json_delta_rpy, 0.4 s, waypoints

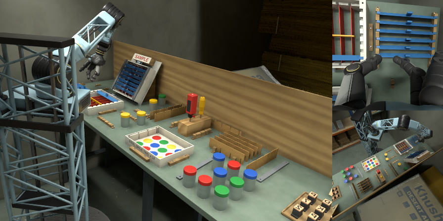R 812 118 127, -22 31 -92, 70 71 7, 30, tips 0 -28 176, 30 122 159, 0 25 178, -30 125 157. Base. Camera -1079 -597 672, 93 7 -37, 10 -99 6

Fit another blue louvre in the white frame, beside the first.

{"arm": {"position": {"x": 58.9, "y": 64.7, "z": -17.1}, "rotation": {"roll": 0.0, "pitch": -0.5, "yaw": -0.5}, "grip": 0.20, "thumb": {"thumb_x": 0.0, "thumb_y": -0.7, "thumb_z": -0.1}, "index": {"index_x": 0.0, "index_y": 3.6, "index_z": -3.5}, "middle": {"middle_x": 0.0, "middle_y": 0.1, "middle_z": 0.0}, "ring": {"ring_x": 0.0, "ring_y": -0.5, "ring_z": 0.4}}, "base": {"forward": 0.1, "left": 0.0, "turn_left": 0.0}}
